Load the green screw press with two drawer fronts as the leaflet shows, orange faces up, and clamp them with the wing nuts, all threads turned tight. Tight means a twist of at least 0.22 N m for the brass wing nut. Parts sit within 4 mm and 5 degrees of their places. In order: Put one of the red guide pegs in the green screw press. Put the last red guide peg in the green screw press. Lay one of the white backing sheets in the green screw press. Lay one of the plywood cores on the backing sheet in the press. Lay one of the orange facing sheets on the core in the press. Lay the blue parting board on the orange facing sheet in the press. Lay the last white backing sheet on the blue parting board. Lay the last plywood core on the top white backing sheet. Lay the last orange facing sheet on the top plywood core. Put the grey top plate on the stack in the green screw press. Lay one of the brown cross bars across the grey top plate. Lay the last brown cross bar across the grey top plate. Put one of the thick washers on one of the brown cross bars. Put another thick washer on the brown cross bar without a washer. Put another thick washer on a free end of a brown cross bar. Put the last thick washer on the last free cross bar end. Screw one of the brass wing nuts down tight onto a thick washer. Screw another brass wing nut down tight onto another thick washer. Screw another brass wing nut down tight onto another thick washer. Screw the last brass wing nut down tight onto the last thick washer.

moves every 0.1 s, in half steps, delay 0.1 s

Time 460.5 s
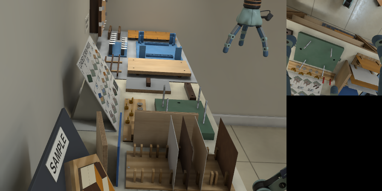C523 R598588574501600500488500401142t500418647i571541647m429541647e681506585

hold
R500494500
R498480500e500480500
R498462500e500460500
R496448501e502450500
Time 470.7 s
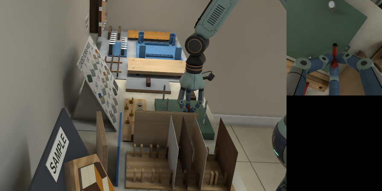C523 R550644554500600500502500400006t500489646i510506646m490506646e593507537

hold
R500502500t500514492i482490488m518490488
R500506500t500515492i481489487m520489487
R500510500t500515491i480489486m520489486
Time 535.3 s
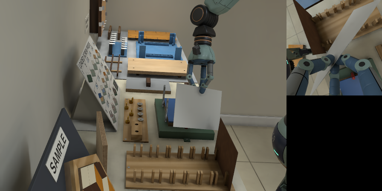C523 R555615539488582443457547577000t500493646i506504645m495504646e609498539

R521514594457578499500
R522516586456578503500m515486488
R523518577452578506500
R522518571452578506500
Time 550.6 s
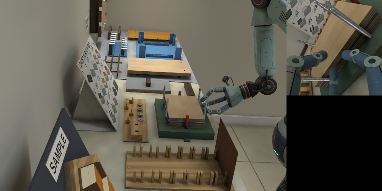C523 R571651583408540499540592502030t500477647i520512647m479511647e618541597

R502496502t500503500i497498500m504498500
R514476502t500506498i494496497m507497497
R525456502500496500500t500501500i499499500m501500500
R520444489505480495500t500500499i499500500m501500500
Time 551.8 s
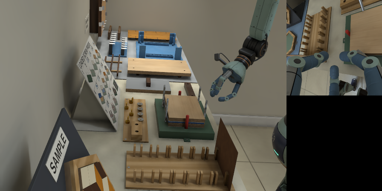C523 R575628553451569446524570567024t500480647i517510646m483510646e617503561

R489484405539410490500
R490488411538414494500
R490490414536418498500
R491490418535420501500
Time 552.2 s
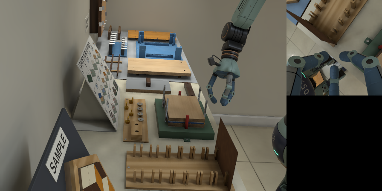C523 R574626534490586450476546585024t500480647i517510646m483510646e613496539

R493490416533420505500
R493492418532422509500
R495494418530422511500
R495496416529420514500
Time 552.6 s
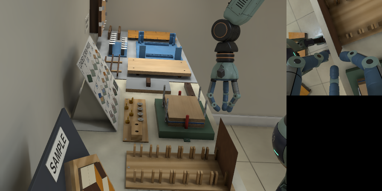C523 R573625517508596474427524565024t500480647i517510646m483510646e616492524

R494498414525420516500
R494498414523424517500
R495498418519428519500
R495498434513442516500
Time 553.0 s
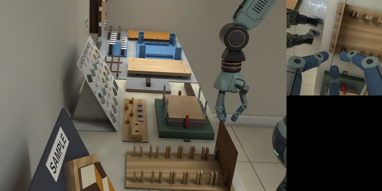C523 R572624497502600498401502510024t500480647i517510646m483510646e618491513

R499498458508464511500
R499498480503482506500
hold
hold
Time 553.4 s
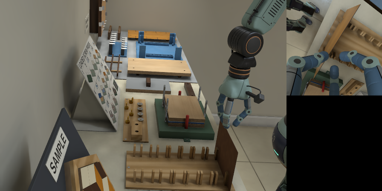C523 R571624494499600500400499498024t500480647i517510646m483510646e620491510

hold
hold
R505526503
R507552507500502498500
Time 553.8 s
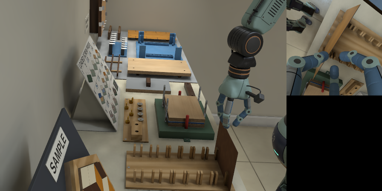C523 R572626494499600500400499498024t500480647i517510646m483510646e618491510

R505558505
R502548502500500498500
R502528502
hold
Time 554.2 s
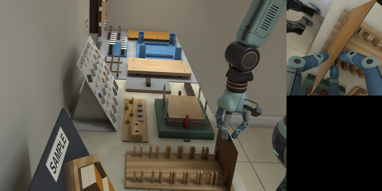C523 R573636495501600500400501498024t500480647i517510646m483510646e609496508

R500500500
hold
Rt500506500i496498500m504497500
R500502500
Rt500506500i496498500m504497500
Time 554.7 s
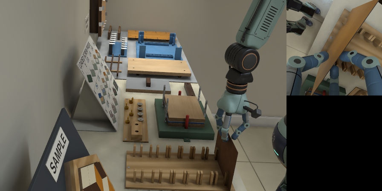C523 R573636495500600500400500498020t500482647i516509646m484509647e608496508

R500502500t500506500i496498500m504498500
Rt500506500i496498500m504498500
Rt500506500i496498500m505498500
Rt500506500i496497500m505497500
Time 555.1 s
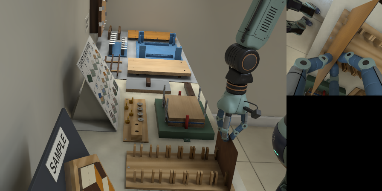C523 R573637495500600500400500498007t500490647i511507647m489506647e608496507

Ri496497500m505497500
Rt500500499i500499500m505496499
Rt500504498i498498499m503498498
Rt500510495i491494494m509494494
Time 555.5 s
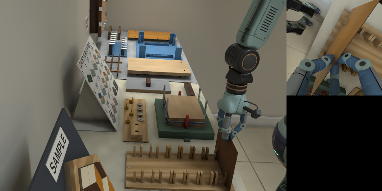C523 R573637495500600500400500498003t500491648i509506647m493505648e608496507

Rt500517491i484490489m515490489
Rt500519489i480488486m519487486
R500498500i482488487m518487486
R500490500m517487487
R500468500t500517490i484488488
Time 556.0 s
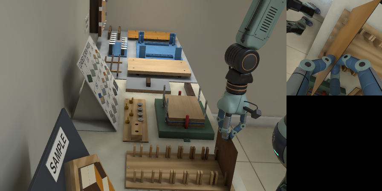C523 R573636495501600500400501498000t500494647i506505645m495505646e609495508

R500446500
R502432500
R500426500
R500422500
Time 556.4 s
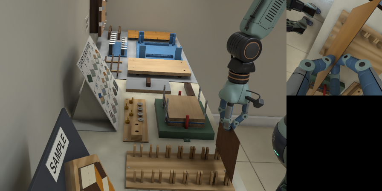C523 R573624495500600500400500498000t500494647i506505645m495505646e622490511

R501430504498506498500i484487488m516486487
R497460519488532490500
R494494537476560478500
R487510557470576475500
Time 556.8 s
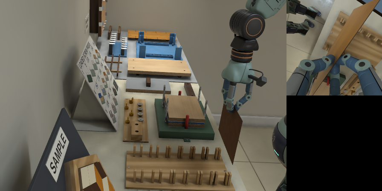C523 R573613497505600493401506514000t500494647i506505645m494505646e627488515

R487514569468580475500
R488514577466580477500
R489516583464582479500
R491516584463582484500i485486488m516485487
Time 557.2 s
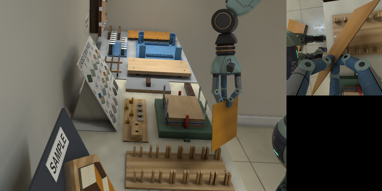C523 R570615511510592463429532562000t500494647i506505645m494505646e618491525

R492516586460584488500
R492514588458584491500
R495514592455586495500
R495514596453588499500
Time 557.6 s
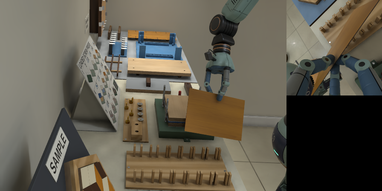C523 R567618529485576437479560577000t500493647i506505645m495505646e613497543

R496514598452588504500
R498512598453586508500
R501512597455586511500i486486488m515485487
R504514599460584515500
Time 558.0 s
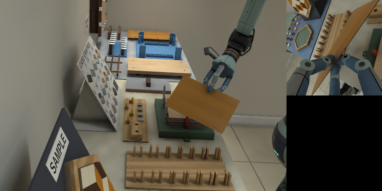C523 R565620550439550439520585549000t500493647i506505645m495505646e615507566

R506514598464580518500
R510516598471576519500
R512518597477572518500
R510514577486556514500
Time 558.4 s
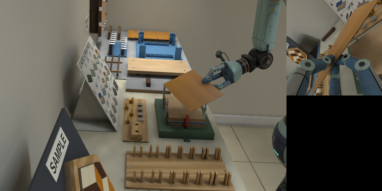C523 R565622573407529475527596511000t500493647i506505645m495505646e621519584

R509512555493540509500t500518489i486486489m514484488
R504506528497522505500
hold
hold
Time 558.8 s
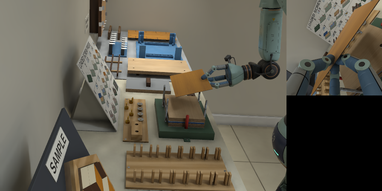C523 R567624585403522498522597500000t500493647i506504645m494504646e622524588

hold
hold
hold
R487518496501500492500
R479538493501500482500
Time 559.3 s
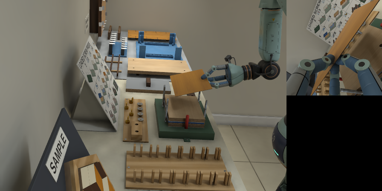C523 R567625584403523498523597500000t500493647i506504646m494504646e620524587

R477548494500498478500i487486489m513484488
R483550495501498480500
R489550498500500486500
R496544501501500492500t500518490i483489487m518488486
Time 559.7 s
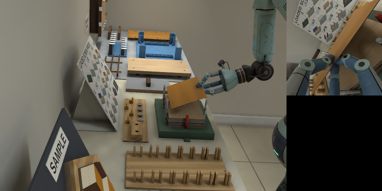C523 R563635583407537498537593500000t500493647i506504646m494504646e614526586

R502538500
R504532499500502498500
R504532499500502498500
R504532499
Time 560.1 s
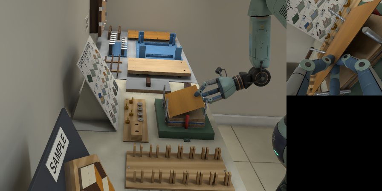C523 R563645583408540498540592500000t500494647i506505646m495505646e612533590

R506530499
R506528501
R502518500
R500506500
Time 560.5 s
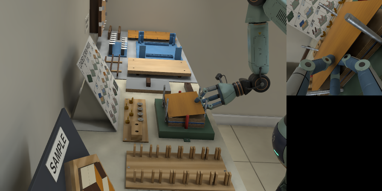C523 R564650583408539498539592500000t500494647i506506646m495505646e612539593

hold
hold
R504500499t500517490
R510500500t500511493i488491491m512491491
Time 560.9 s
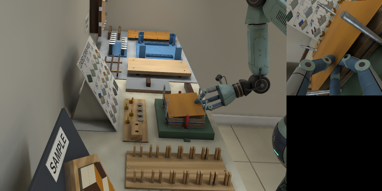C523 R564650583408540498540592500000t500494647i506506646m495506646e612539593

R518498499t500500497i499497497m501497497
R526496500t500493499i506501500m494501500
R536492500t500493500i507502501m492502501
R535492501t500493500i507503502m492503501
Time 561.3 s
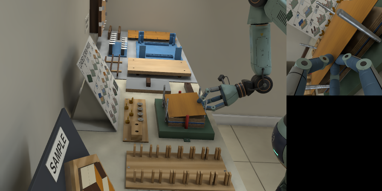C523 R570649583408540498540592500010t500487646i511507646m489506646e616539595

R518496501t500496501i504502502m496502501
Rt500499500i501501500
Rt500501500
Rm501500500
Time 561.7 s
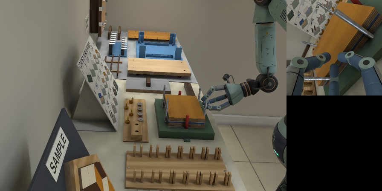C523 R571649583408540498540592500015t500484647i513508646m486508647e619538596

R504496499t500494500i505503500m495503500
R512476502t500484500i514508500m487508500
R521452503504496501500t500485500
R513440506519476505500
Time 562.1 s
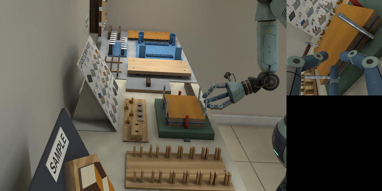C523 R574643583408540498539592502037t500472647i522513646m478513647e623533594

R498438512534456511500
R477438520549440514500
R459440523557430515500m499500500
R442448528563424512500
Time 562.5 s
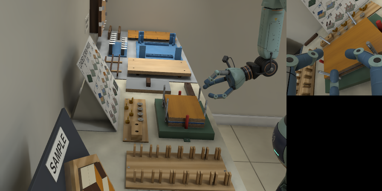C523 R570630586411536473521587545046t500469647i527516646m474516647e625522587

R432458533563424512500
R429472536562426508500
R427486538562426506500
R427502540561430504500
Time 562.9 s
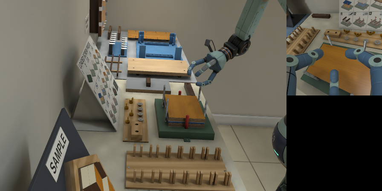C523 R555624593432551447479556580046t500469647i527516646m473515647e615520581

R426516544561430502500
R428526546561432500500
R429534548561432498500
R427540550560432496500
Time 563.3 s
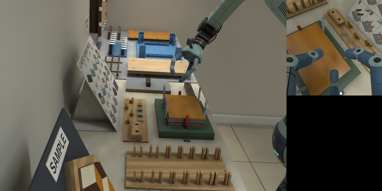C523 R541630603461575447436519574046t500469647i527516646m473515647e602528580

R425542551558432495500
R425544551558434493500
R429544548558436493500
R430544546555438491500
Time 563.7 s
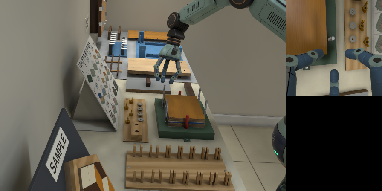C523 R524641616490596474405498530046t500469647i527516646m473516647e588542577

R434544541551442490500
R447536533541454491500
R463526524529468493500
R482514513515484495500
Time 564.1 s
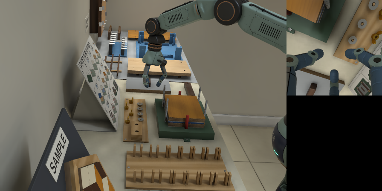C523 R515647623499600497400500501046t500469647i527516646m473516647e579555573

hold
hold
hold
hold
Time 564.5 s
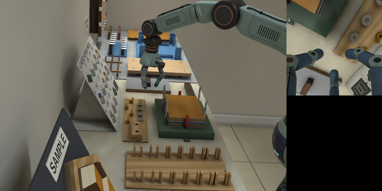C523 R514648623500600500400500499046t500469647i527516646m473516647e578556573

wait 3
B500498500
B501494500
R500502502 B501489500
B502483500
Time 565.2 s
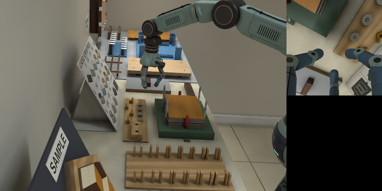C523 R514648624500600500400500499046t500469647i527516646m473516647e578556575

B503478500
B504474501
B504470501
B504467501
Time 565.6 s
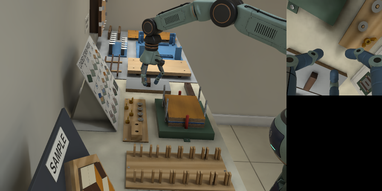C523 R514648634500600500400500499046t500469647i527516646m473516647e578556586

B505465500
B505464500
R500500500 B505464500
B504466501
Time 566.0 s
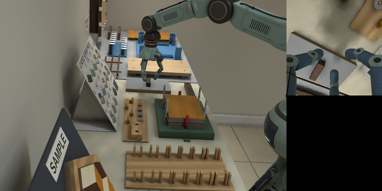C523 R514649652500600499400500499046t500469647i527516646m473516647e578556602

B504468501
B504470500
B504474500
B503478500
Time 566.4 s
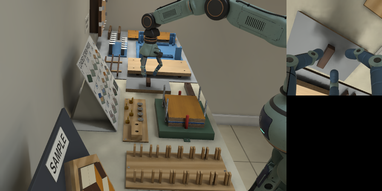C523 R514648664500600499400500499046t500469647i527516646m473516647e577556615

B502484500
B501490500
B500495500
hold
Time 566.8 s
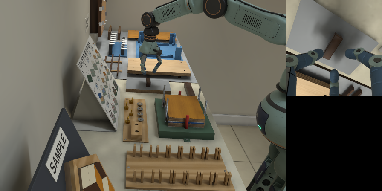C523 R514648670500600499400500499046t500469647i527516646m473516647e578556620

hold
R502518498
R501538496
R501548496
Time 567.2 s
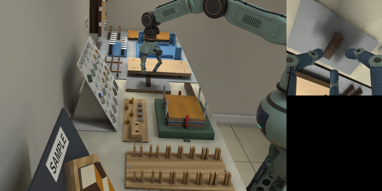C523 R514651670500600500400500499046t500469647i527516646m473516647e577558620

R502546498
R500542500
R500536500
R500522500
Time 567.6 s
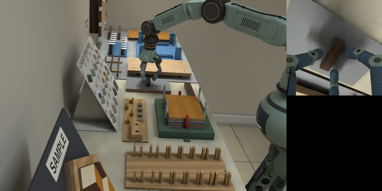C523 R514661669500600499400500499046t500469647i527516646m473516647e576564620

hold
hold
hold
hold
Rt500506500i496497500m506497500
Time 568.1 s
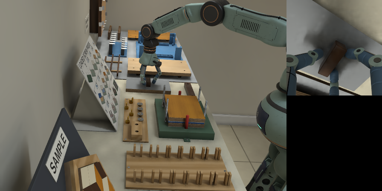C523 R514662669500600500400500499046t500469647i527516646m473516647e576564621

R500502500t500512500i490494500m511494500
Rt500512500
Rt500505500i494497500m505497499
Rt500499499i496497500m499500499
